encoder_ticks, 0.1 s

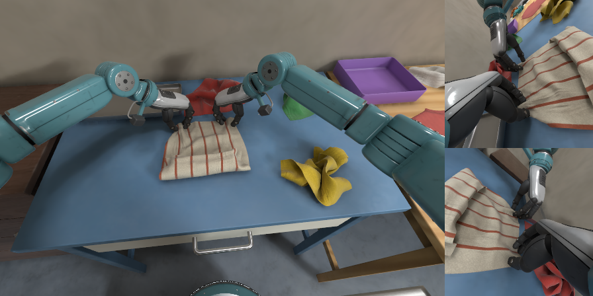R joints 71 22 -60 71 75 -61 -28, 608 -66 795, 0 2 -100, 43 90 2, 18, tips 15 28 124, 21 63 125, 4 61 125. L joints 78 26 -75 73 84 -53 -27, 606 73 796, 1 -1 -100, -42 91 -1, 15, tips 14 -29 125, 21 -57 126, 4 -61 125. Torso joints 218. Base. Head -6 54. Camera 177 -7 1261, 58 -6 -81, -10 -99 0
2851,2298,1368,2860,2896,1351,1725,18,15,28,124,21,63,125,4,61,125,2940,2349,1200,2878,3007,1444,1746,15,14,-29,125,21,-57,126,4,-61,125,218,0,0,2048,1982,2666

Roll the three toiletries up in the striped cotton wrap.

2849,2294,1367,2852,2895,1355,1721,10,15,32,124,21,58,125,4,56,125,2936,2344,1200,2871,3007,1448,1741,4,15,-35,124,21,-51,126,4,-56,125,218,0,0,2048,1983,2666
